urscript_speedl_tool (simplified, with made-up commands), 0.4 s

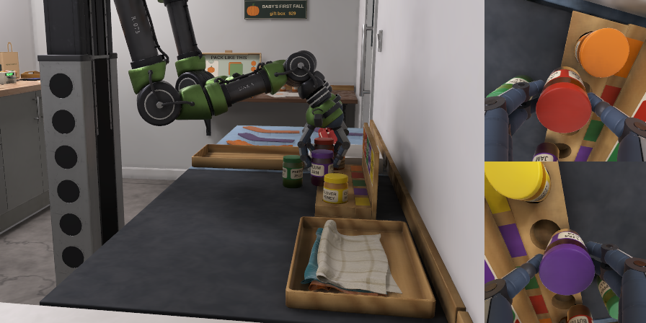R 201 296 1348, -1 100 0, -97 -1 25, 48, tips 0 -32 145, 12 33 147, -12 33 146. L 230 296 1525, 0 100 0, 100 0 -3, 48, tips 0 32 145, 12 -33 146, -12 -32 147. Base. Camera 399, 0 21 98, 100 0 0

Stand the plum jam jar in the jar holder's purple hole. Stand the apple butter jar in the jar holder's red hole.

right: speedl(in_tool([0.018, -0.039, 0.000, 0.01, -0.01, 0.03]), a=5)
right: rq_move(187)
right: set_thumb([0.000, 0.000, 0.000])
right: set_index([0.000, 0.000, 0.000])
right: set_middle([0.000, 0.000, 0.000])
left: speedl(in_tool([-0.032, 0.030, -0.002, -0.01, -0.01, 0.06]), a=5)
left: rq_move(189)
left: set_thumb([0.000, 0.000, 0.000])
left: set_index([0.000, 0.000, 0.000])
left: set_middle([0.000, 0.000, 0.000])
set_base([0.000, 0.000, 0.000])
